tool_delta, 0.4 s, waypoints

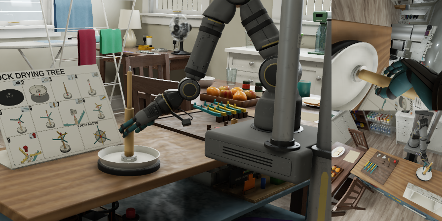R -94 387 1469, -54 68 50, -68 0 -74, 41, tips 13 13 104, 18 67 105, 3 67 105. Base. Camera 495, 0 21 98, 100 -2 0

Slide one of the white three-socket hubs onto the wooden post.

R508502461499498499505t499497500i500502500m500502500 B500500500
